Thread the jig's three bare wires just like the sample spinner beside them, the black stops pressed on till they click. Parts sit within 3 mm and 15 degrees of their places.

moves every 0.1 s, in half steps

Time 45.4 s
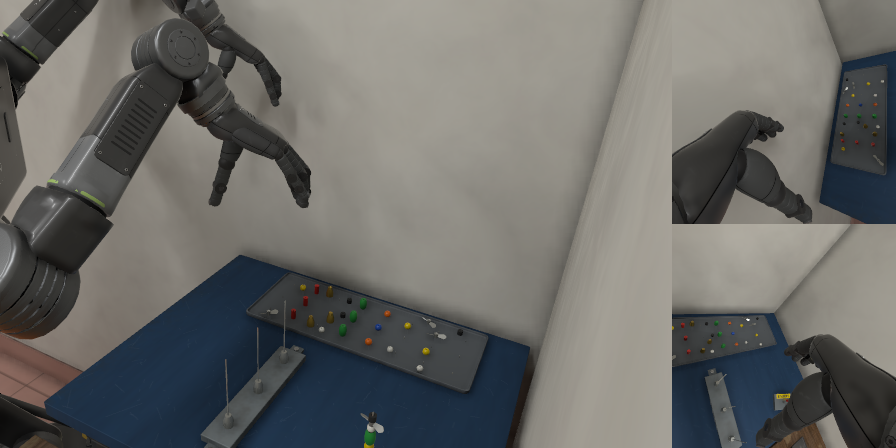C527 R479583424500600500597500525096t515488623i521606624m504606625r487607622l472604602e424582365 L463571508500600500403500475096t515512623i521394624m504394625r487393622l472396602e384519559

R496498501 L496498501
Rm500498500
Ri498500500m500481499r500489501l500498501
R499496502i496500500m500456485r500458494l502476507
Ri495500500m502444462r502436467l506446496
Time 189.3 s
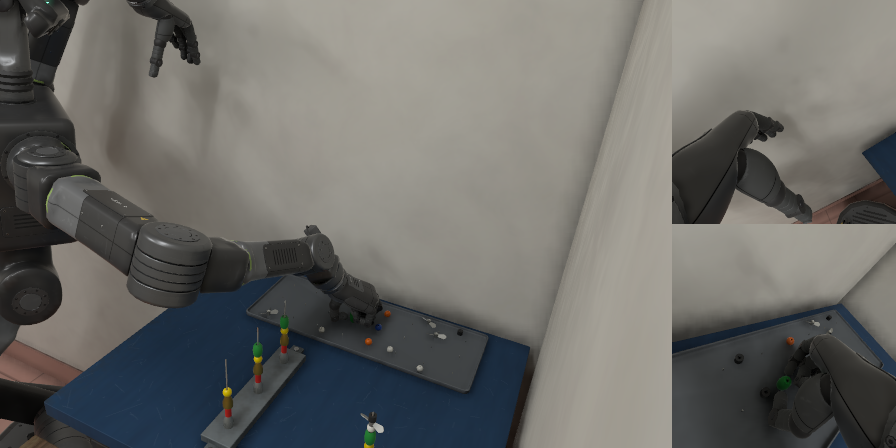C527 R522674476498599517599500515012t517528606i517566607m507544574r490540567l479539560e451600407 L428559521495599509455506411096t515512623i521394624m504394625r487393622l472396602e368524555

hold
Ri500495500
Rt500502500i500495500
Ri500495500
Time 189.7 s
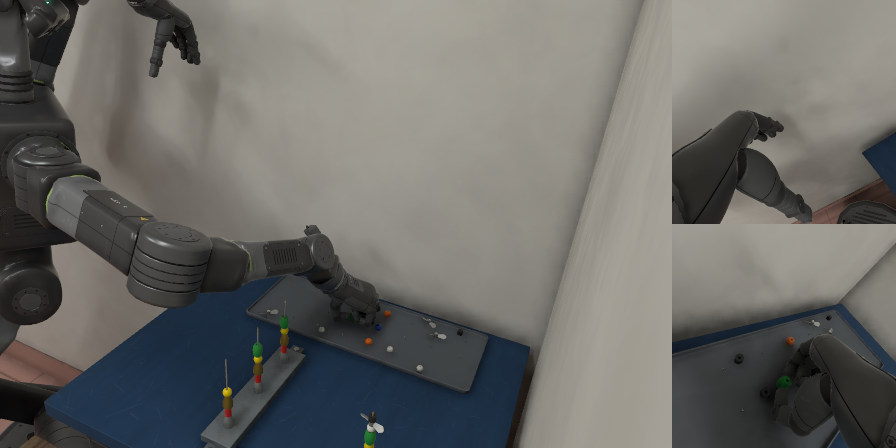C527 R522674476498599517599500515005t517532606i518560608m507544574r490540567l479539560e451600407 L428559521495599509455506411096t515512623i521394624m504394625r487393622l472396602e368524555

Rt500502500i500495500
Rt500500499i500499499r500500499
Rt501502498i501498498m500500497r500500497l500500497
hold
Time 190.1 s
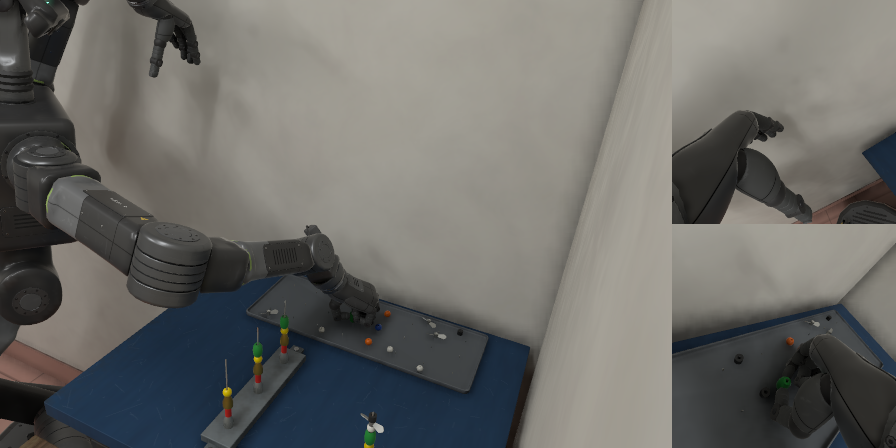C527 R522674476498599517599500515004t517532606i518559608m507544573r490540566l479539559e451600407 L428559521495599509455506411096t515512623i521394624m504394625r487393622l472396602e368524555

Rt501504499i501496499m500500497r500500497
Rm500500497r500500497l500500498
Rm500500497r500500497l500500498
Ri500496498m500500497r500500497l500500498
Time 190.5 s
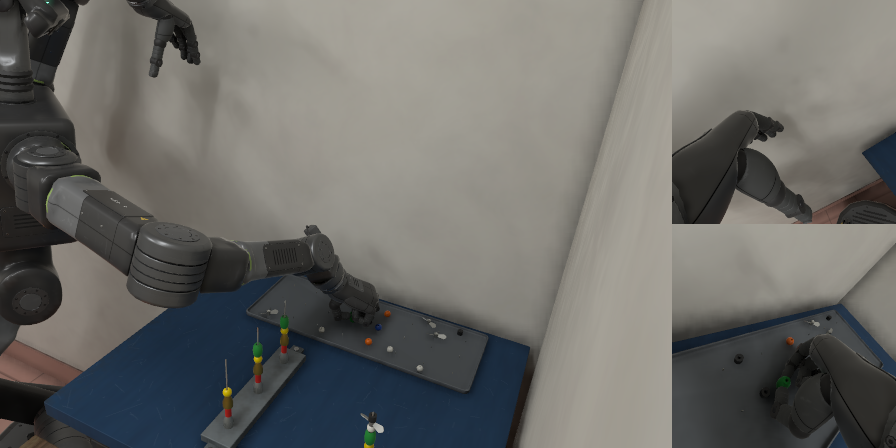C527 R522674476498599517599500515003t518533606i519558608m507544568r490540561l479539555e451600407 L428559521495599509455506411096t515512623i521394624m504394625r487393622l472396602e368524555

Rm500500497l500501498
R498490501
R496480499500502500500m500501498r500501498l500501498
R491464490502504499500
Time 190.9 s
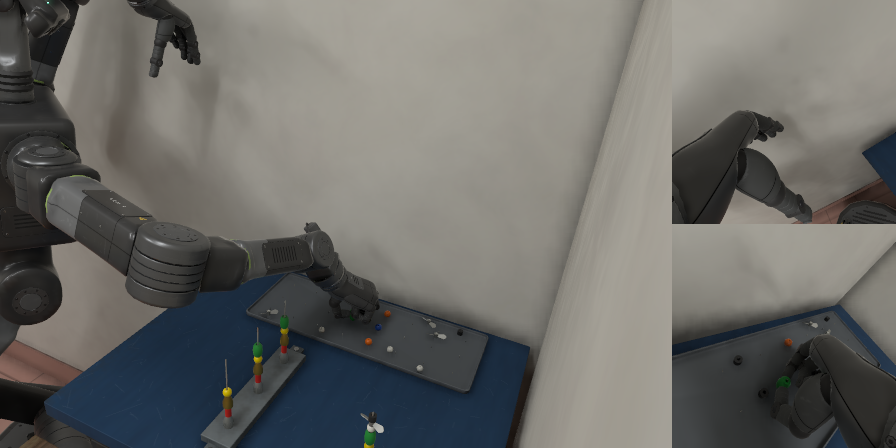C527 R521672476498599517599500514003t518533606i518558608m507544566r490541559l478541553e450600406 L428559521495599509455506411096t515512623i521394624m504394625r487393622l472396602e368524555

R481452478500506500500
R469438459500510500500r500501499
R456426444500514500500
R449420434500516500500
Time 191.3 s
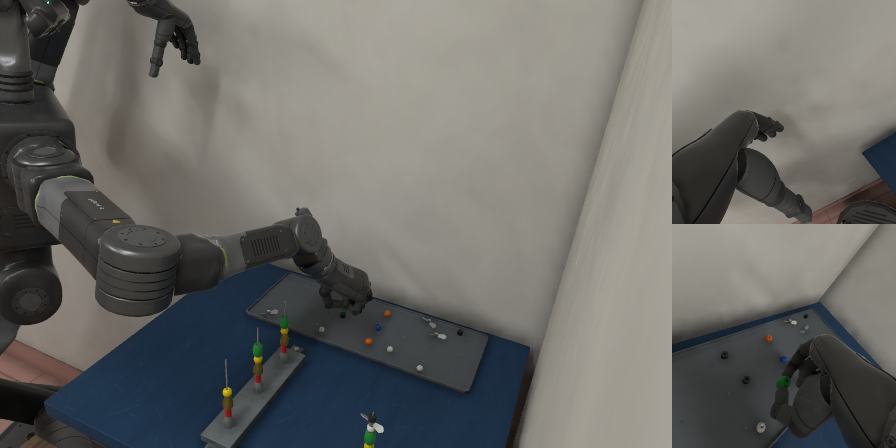C527 R515660467499598518600499507003t518533606i518558608m507545565r490541558l478541553e443598398 L428559521495599509455506411096t515512623i521394624m504394625r487393622l472396602e368524555

R447418432501516502500
R447418432501516502500
R448418430501518502500e428504452
R449420432498518501500e429512458
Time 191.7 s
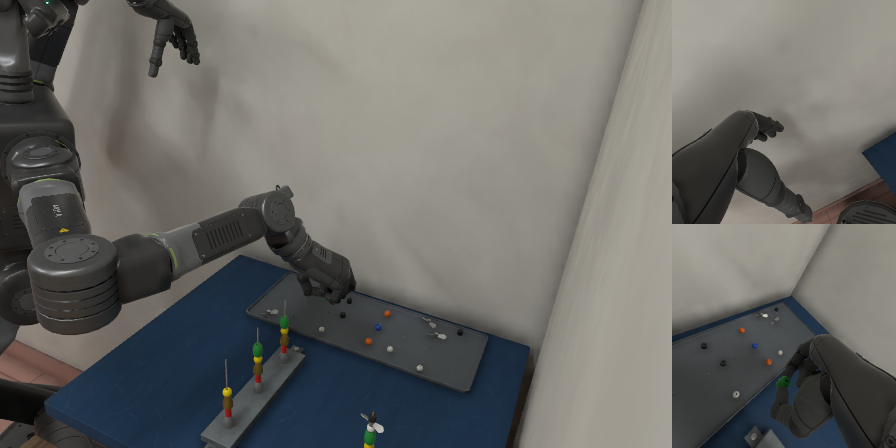C527 R505644453501598518600500495003t518533606i518558608m507545565r490542558l478541553e428597388 L428559521495599509455506411096t515512623i521394624m504394625r487393622l472396602e368524555

R446422430499518502500e427518465
R443436425501518502500
R438456416501520502500
R434476411498522501500
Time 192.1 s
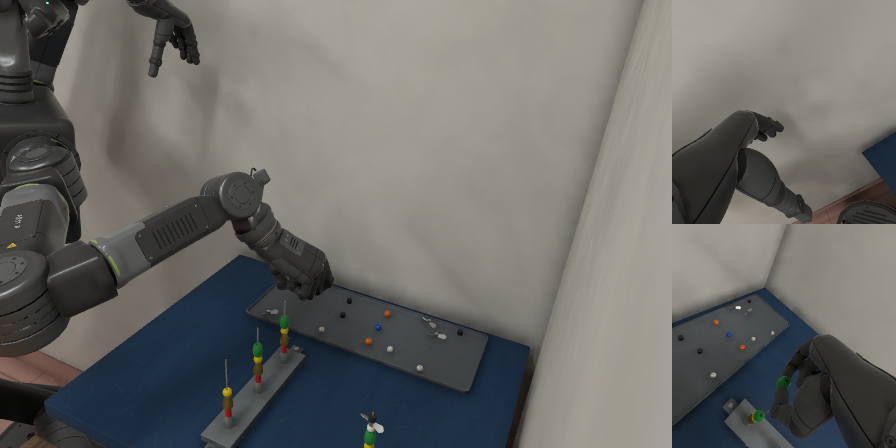C527 R494634437504598518598500482003t518533606i518558608m507545565r490542558l478541553e413600381 L428559521495599509455506411096t515512623i521394624m504394625r487393622l472396602e368524555

R431486408498524501500e395524477
R429492408501524502500e394524485
R429492406501524502500e389526491
R431496408499524502500e393522498
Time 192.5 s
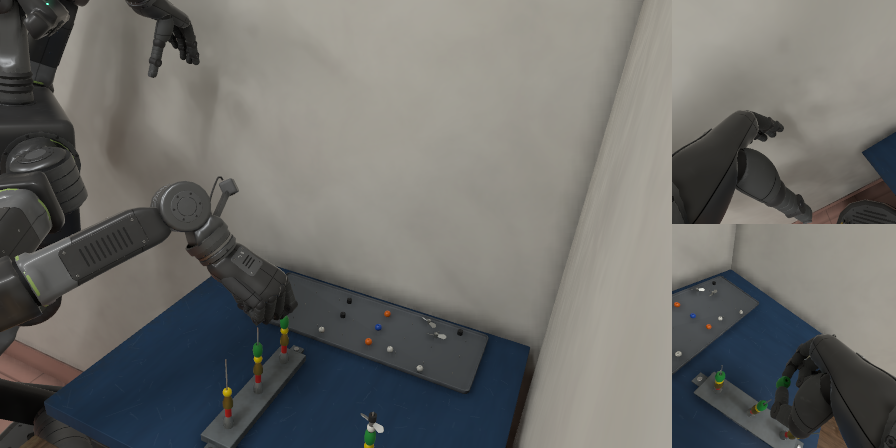C527 R482632421506598517595500468003t518533606i518558608m507545565r490542558l478541553e392605378 L427559521495599509455506411096t515512623i521394624m504394625r487393622l472396602e368524555

R434498411498522501500e397522505
R441506421501520502500e414518511
R452512437500516500500e427516513
R472522462
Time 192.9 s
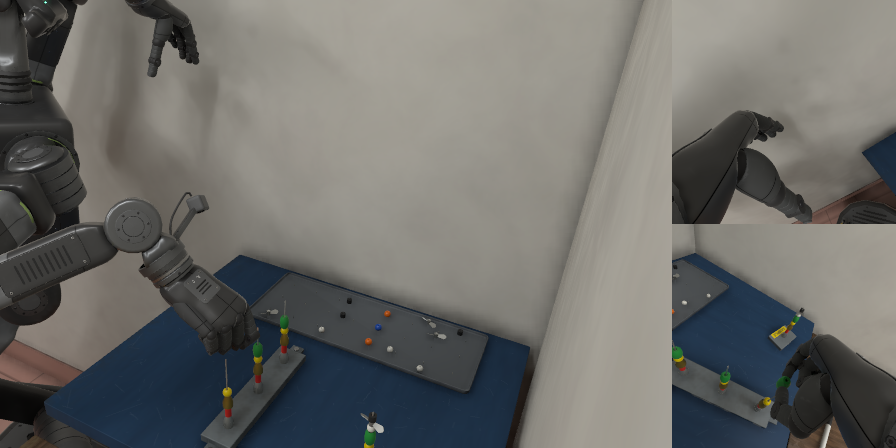C527 R469634404508598516589500454003t518533606i518558608m507545565r490542558l478541553e374608380 L427559521495599509455506411096t515512623i521394624m504394625r487393622l472396602e368524555

R487526485498504501500
R498518501
hold
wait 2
R501498502
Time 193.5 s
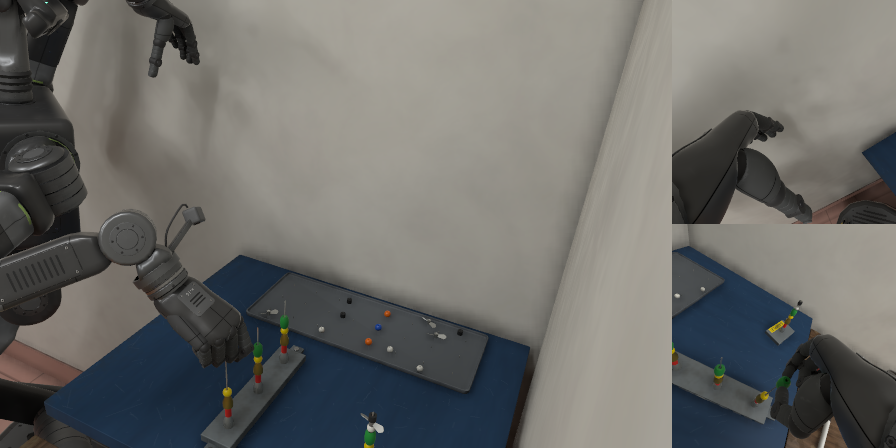C527 R468637403508598516589500454003t518533606i518558608m507545565r490542558l478541553e371609380 L427559521495599509455506411096t515512623i521394624m504394625r487393622l472396602e368524555

hold
R505498503
hold
R503498503
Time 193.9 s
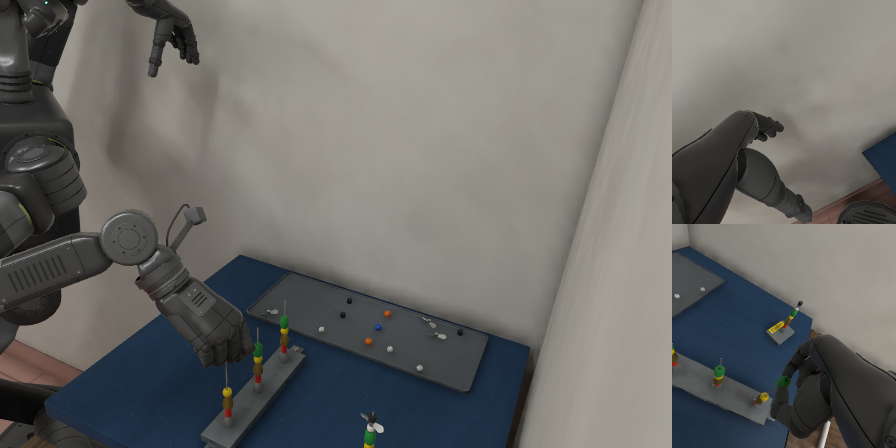C527 R469637403508598516589500454003t518533606i518558608m507545565r490542558l478541553e371609380 L427559521495599509455506411096t515512623i521394624m504394625r487393622l472396602e368524555

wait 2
R501500502
R502502501
R502506501
R501510504
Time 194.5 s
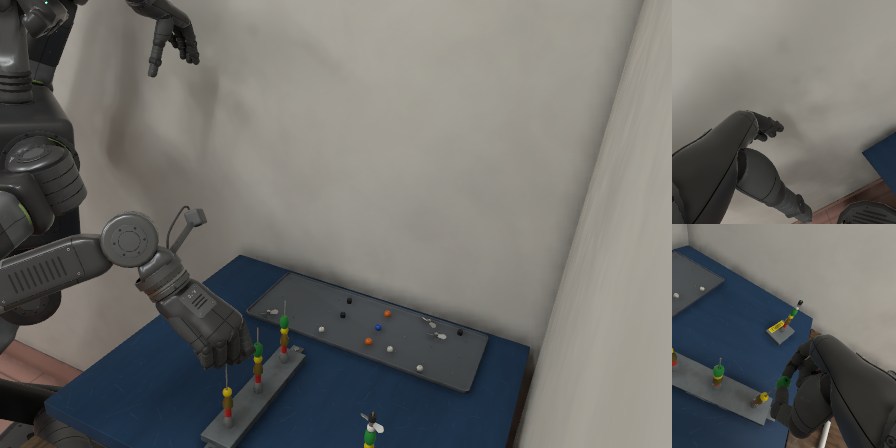C527 R469638402508598516589500454003t518533606i518558608m507545565r490542558l478541553e371609380 L427559521495599509455506411096t515512623i521394624m504394625r487393622l472396602e368524555

R501514504
R501518502t499502499
R501530502e495510504
R501540502e491518505
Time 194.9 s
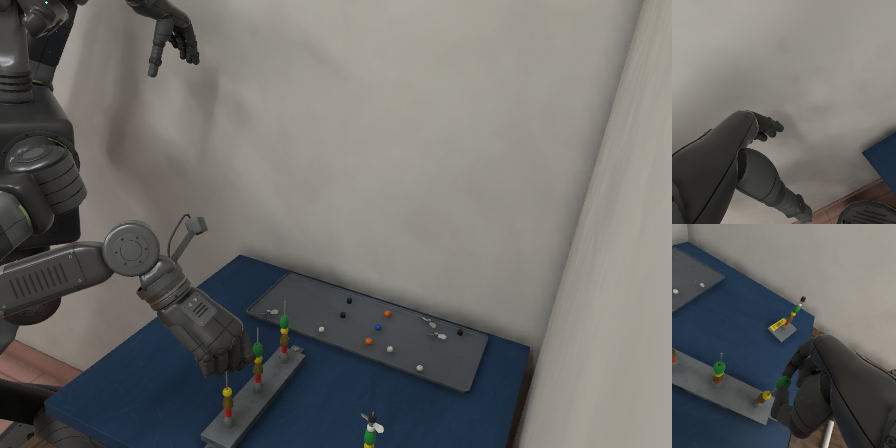C527 R469642403508598516589500454003t517533606i518558608m507545565r490542558l478541553e370610381 L427559521495599509455506411096t515512623i521394624m504394625r487393622l472396602e368524555

R501548502e491516505
R501548502e491514505
R501536502e492510502
R501524502
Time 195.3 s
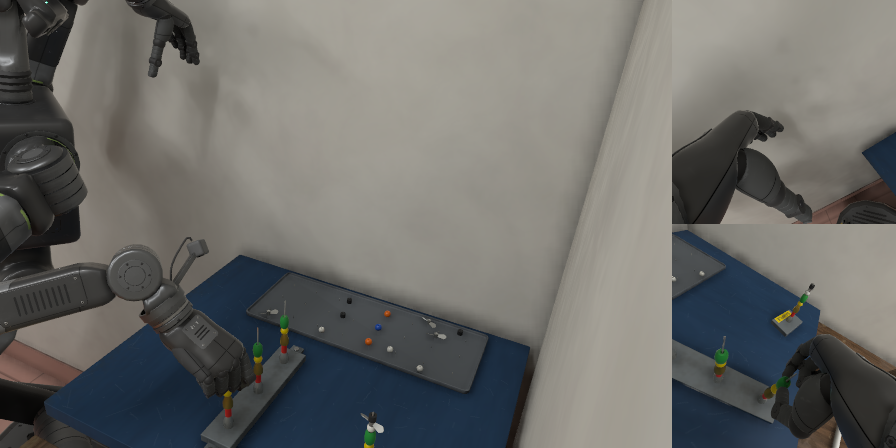C527 R469650403508598516589500454003t517533606i518558608m507545565r490542558l478541553e369613382 L427559521495599509455506411096t515512623i521394624m504394625r487393622l472396602e368524555

hold
hold
R501498502
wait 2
Rt500501499i500498499
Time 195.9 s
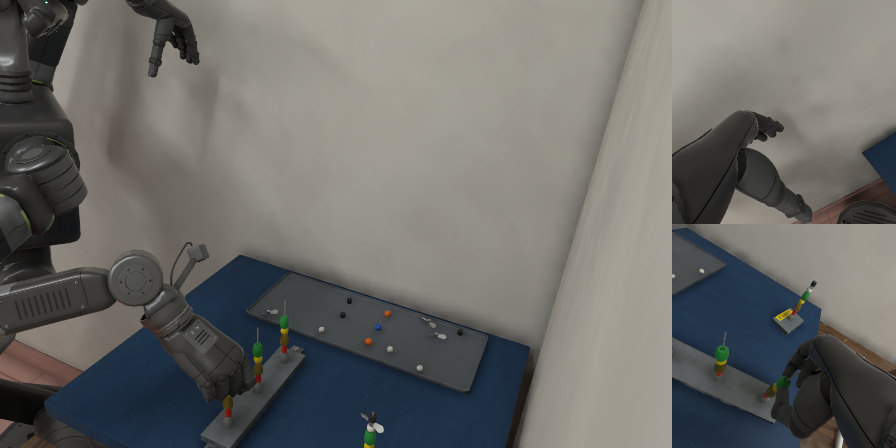C527 R469653403508598516589500454003t517533606i518558608m507545565r490542558l478541553e369613382 L427559521495599509455506411096t515512623i521394624m504394625r487393622l472396602e368524555

R501496502t500499500i500499500
R501494502i500501500
R501492502t500498500i500502500
R501482502t500498500i500503499
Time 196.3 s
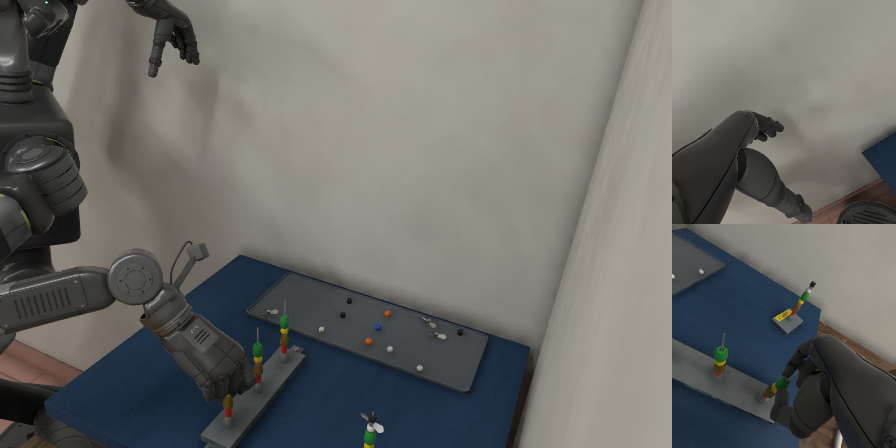C527 R469652402508598516589500453006t517531607i518560608m507545565r490542558l478541553e369613382 L427559521495599509455506411096t515512623i521394624m504394625r487393622l472396602e368524555

R501468504t500497501i500503500
R501446504t500494501i499507500m500499503r500500502l500500502e510488497
R502430506t500496500m500499505e515488495
R506424515t500498499m500500506r500499506l501497503e527484492
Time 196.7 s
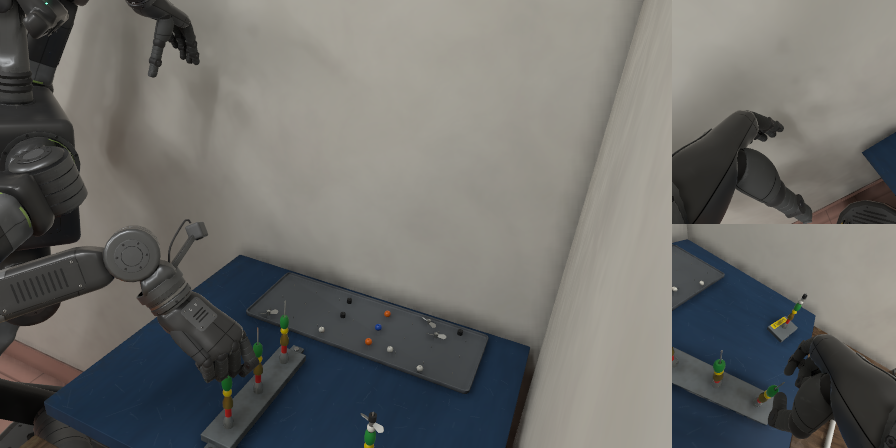C527 R469641403508598516589500453014t517526607i517567608m507544569r490541560l478541554e370611381 L427559521495599509455506411096t515512623i521394624m504394625r487393622l472396602e368524555

R515430529m499500505l501498503e538482489
R531452556500498500500m499500504r500499505l501499503e565478487
R547480582501496502500r500500502l500500502e585480485
R556492600501494502500r500500502l500500502e608480491
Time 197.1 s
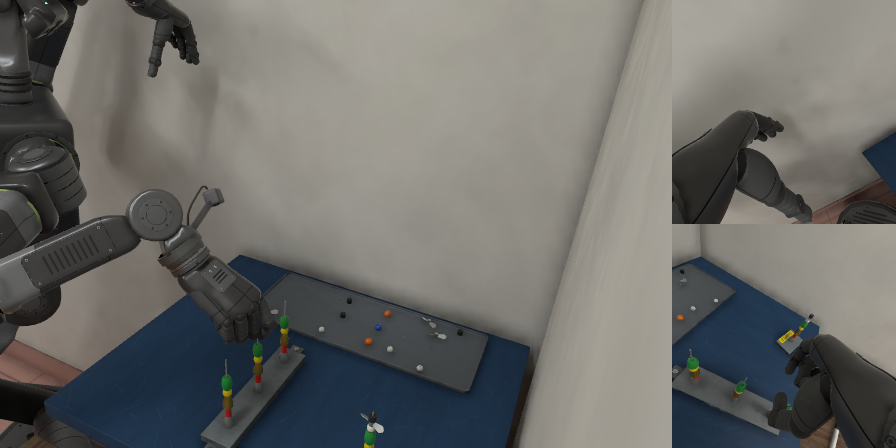C527 R474633412508598516589500455014t517526607i517567608m506544573r490540565l479539558e382607378 L427559521495599509455506411096t515512623i521394624m504394625r487393622l472396602e368524555

R558498606e616478497
R559498608499496498500e616474506
R559500608499494498500l500501501e622470518
R558504604498494501500e620476525
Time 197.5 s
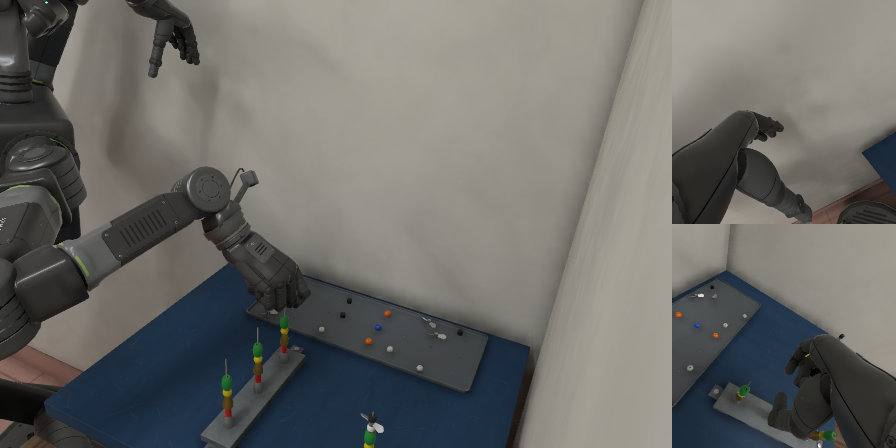C527 R487634434507598516591500458014t517526607i517568608m506544574r490540566l479539559e405602379 L427559521495599509455506411096t515512623i521394624m504394625r487393622l472396602e368524555

R558508604e618476534
R554526599500496500500e607480537
R548548592500496500500
R541572576500496500500
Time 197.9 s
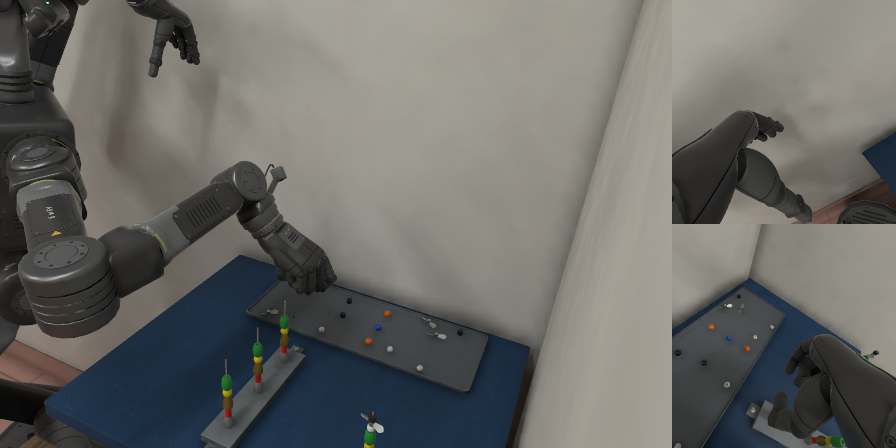C527 R497640453506599516592501461014t517526606i517568608m506544574r490540566l479539560e427597387 L428559521495599509455506411096t515512623i521394624m504394625r487393622l472396602e368524555

R533590561
R528602552501498498500
R524602547501496498500
R520592540
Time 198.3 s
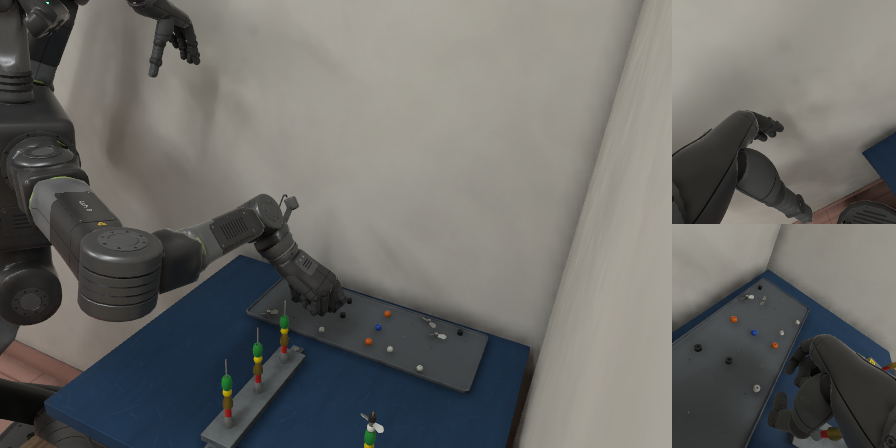C527 R503660463506598516593501463014t517526606i517568608m506544574r490540566l479539560e439597395 L428559521495599509455506411096t515512623i521394624m504394625r487393622l472396602e368524555

R515576531
R511556522
R506540513
R502522506
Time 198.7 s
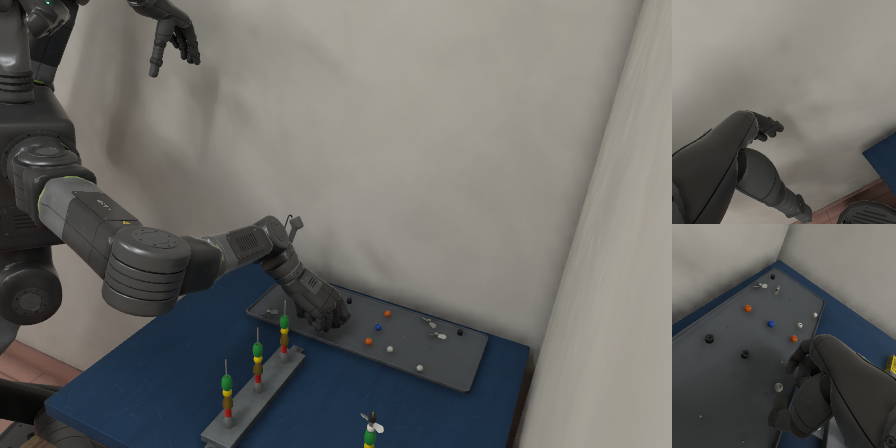C527 R505671467506598516593501463014t517526606i517568608m506544574r490540566l479539560e445599400 L428559521495599509455506411096t515512623i521394624m504394625r487393622l472396602e368524555

hold
hold
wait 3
R496496501
hold
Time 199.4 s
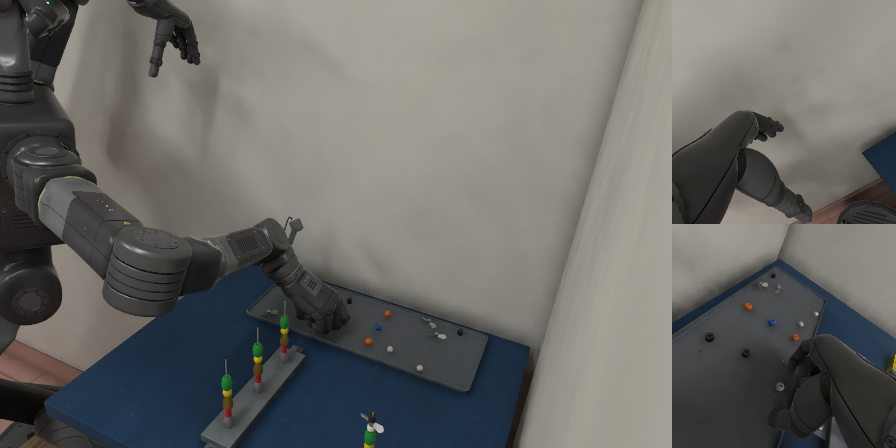C527 R505671467506598517593500463014t517526606i517568608m506544574r490540566l479539560e445600401 L428559521495599509455506411096t515512623i521394624m504394625r487393622l472396602e368524555

hold
hold
R502502499498498501500t500501500
R504506499t500503499i500497499r500500499l500500499
R502516499t500502500i500498500r499500500l501500500
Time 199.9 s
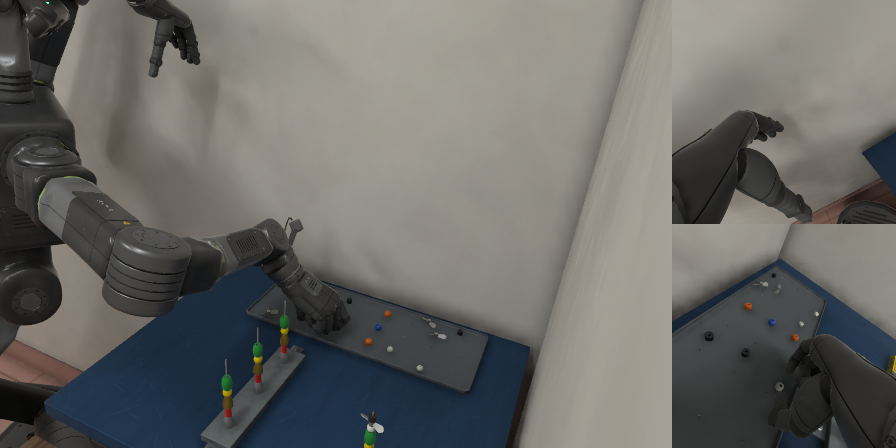C527 R505672466506599516593500463013t517527606i517567608m506544574r490540566l478539559e445600401 L428559521495599509455506411096t515512623i521394624m504394625r487393622l472396602e368524555

R500520500t500502499i500498499
R498516501t501504499i501496499m500500498r500500498l500500498
Rt500500501i500499500m500500501r500500501l500499500
Rt500499501r500500501l500500501
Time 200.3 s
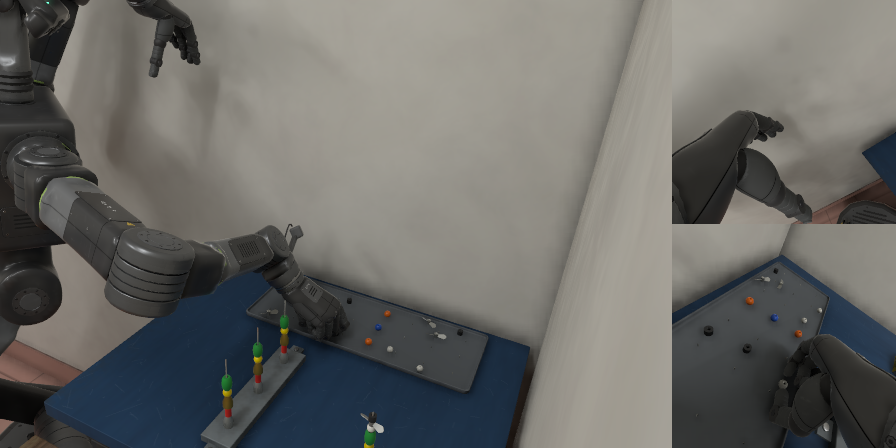C527 R505675466506599516593500464008t518530605i518564607m506543573r490540565l479539558e446600401 L428559521495599509455506411096t515512623i521394624m504394625r487393622l472396602e368524555

hold
Ri500501500
Rt500505500i500495500
hold
hold
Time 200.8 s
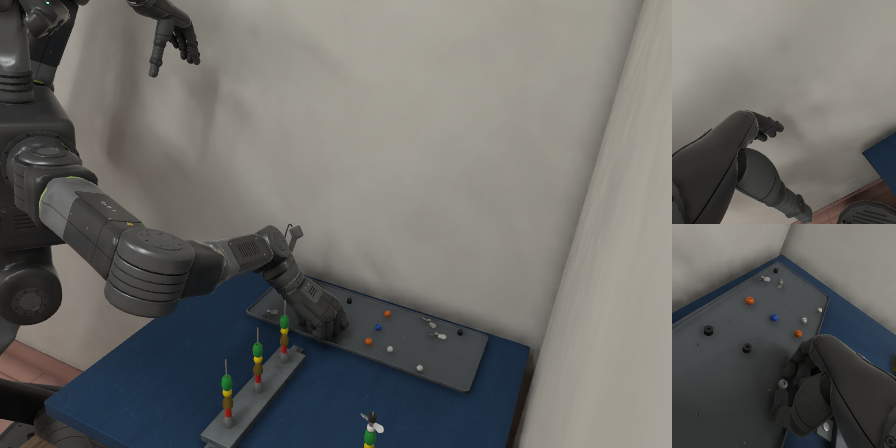C527 R505675466506599516593500464008t517531607i518564608m506543574r490540566l479539560e446600401 L428559521495599509455506411096t515512623i521394624m504394625r487393622l472396602e368524555

Ri501495500
Ri501495500
Rt500501500i501495500
Rt500502500i500495500
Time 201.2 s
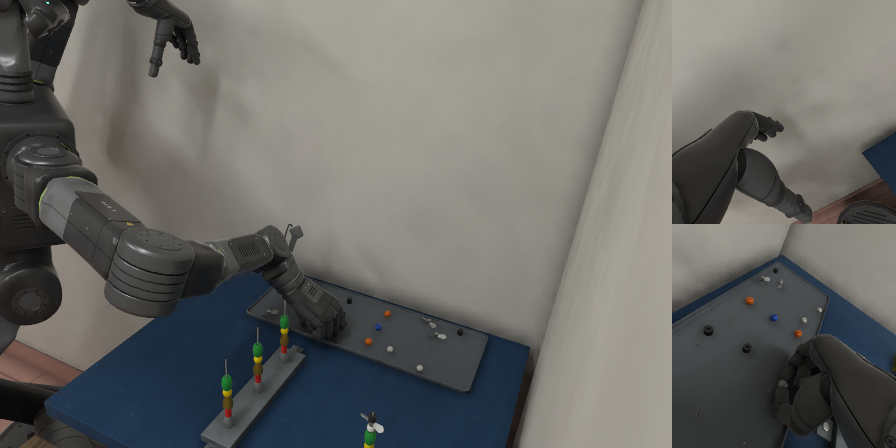C527 R505675466506599516593500463001t517534607i519557608m506543574r490540566l479539560e446600401 L428559521495599509455506411096t515512623i521394624m504394625r487393622l472396602e368524555

Rt500503500i500495500
Rt500500499i500498499r500500499l500500499
Rt501502498i501497497m500500497r500500497l500500497
hold
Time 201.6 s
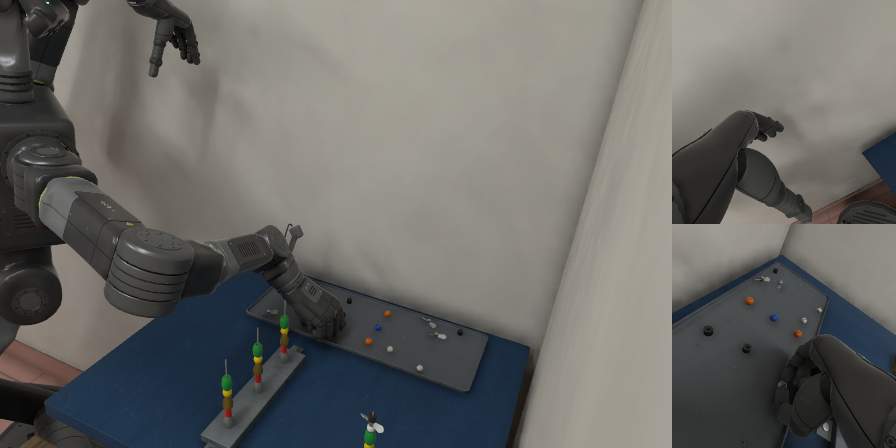C527 R505675466506599516593500463001t517534607i519556608m506543574r490540565l478539559e446600401 L428559521495599509455506411096t515512623i521394624m504394625r487393622l472396602e368524555

Rt500504498i501496498m500500497r500500497
Rm500500497r500500497l501501498
Rm500500497l501501498
R499494502m500500497r500500497l501501498
